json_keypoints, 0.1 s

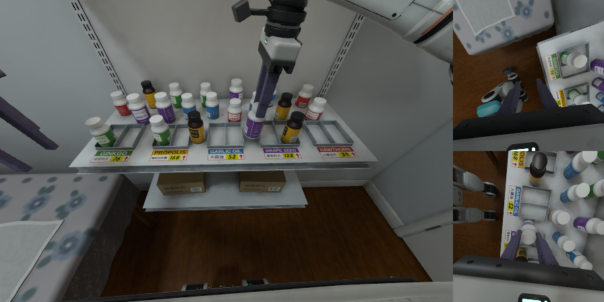R 513 -116 119, 3 8 -100, 100 -4 2, 39. L 357 352 132, -2 -12 -99, 98 -21 0, 44. Base. Head -3 48. Camera 149 -4 350, 67 -4 -74, -6 -100 0
{"right": {"points": [509.5, -125.8, 238.4, 483.4, -115.3, 118.2, 541.9, -117.6, 119.5]}, "left": {"points": [360.4, 366.3, 250.7, 388.7, 345.5, 131.6, 326.2, 359.0, 131.5]}, "base": [0.0, 0.0, 0.000], "head": [-0.056, 0.838]}

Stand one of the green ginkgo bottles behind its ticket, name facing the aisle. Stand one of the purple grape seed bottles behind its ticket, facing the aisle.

{"right": {"points": [509.3, -128.9, 241.3, 488.9, -117.7, 121.3, 536.1, -119.5, 122.4]}, "left": {"points": [360.3, 366.3, 250.8, 388.6, 345.5, 131.7, 326.1, 359.0, 131.7]}, "base": [0.1, 0.0, 0.000], "head": [-0.058, 0.837]}
